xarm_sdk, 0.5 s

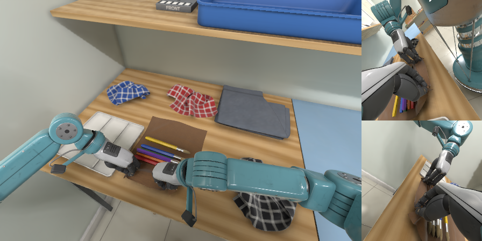R 329 78 819, 1 0 -100, 37 93 0, 0, tips 16 45 123, 22 55 125, 3 53 124. L 353 218 819, 0 0 -100, -6 100 0, 0, tips 15 -46 122, 21 -58 125, 5 -56 123. Base. Head 9 49. Camera 160 12 1323, 65 10 -75, 15 -99 0
right.set_servo_cartesian([329.4, 78.3, 818.6, 179.9, 0.3, 158.3])
right.set_gripper_position(0)
right.move_thumb(15.7, 44.8, 122.5)
right.move_index(22.5, 55.1, 125.4)
right.move_middle(3.5, 52.5, 123.8)
left.set_servo_cartesian([353.1, 218.0, 818.8, 179.8, 0.0, -176.8])
left.set_gripper_position(0)
left.move_thumb(14.7, -46.0, 121.7)
left.move_index(21.0, -58.4, 124.5)
left.move_middle(4.6, -55.8, 123.4)
base.move(0.0, 0.0, 0.0)
head.move(8.7, 48.8)

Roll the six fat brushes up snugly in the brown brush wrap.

right.set_servo_cartesian([343.8, 73.0, 840.4, 179.9, 0.3, 158.2])
right.move_thumb(17.9, 63.3, 114.0)
right.move_index(19.8, 38.5, 118.2)
right.move_middle(4.5, 47.4, 120.9)
left.set_servo_cartesian([367.2, 214.1, 841.7, 179.8, -0.1, -176.8])
left.move_thumb(17.7, -61.1, 114.7)
left.move_index(20.1, -45.9, 119.7)
left.move_middle(4.6, -51.8, 121.4)
base.move(-0.1, 0.0, 0.0)
